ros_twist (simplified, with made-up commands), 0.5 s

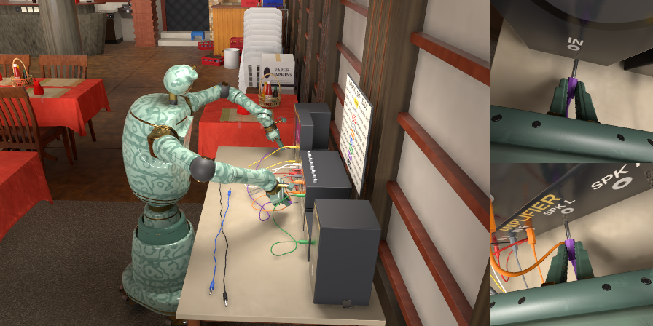R 625 -244 63, 50 42 -76, 0 -87 -49, 13. L 626 345 66, 50 0 -87, -1 -100 0, 13. Base. Camera 503 -1852 1013, -4 90 -43, 100 4 0

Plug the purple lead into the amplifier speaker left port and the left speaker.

right_twist: {linear: {x: 0.003, y: -0.002, z: -0.001}, angular: {x: 0.00, y: 0.00, z: 0.01}}
right_gripper: {position: 0.000}
left_twist: {linear: {x: 0.009, y: 0.006, z: 0.002}, angular: {x: 0.00, y: 0.00, z: 0.00}}
left_gripper: {position: 0.000}
cmd_vel: {linear: {x: 0.000, y: 0.000}, angular: {z: 0.000}}
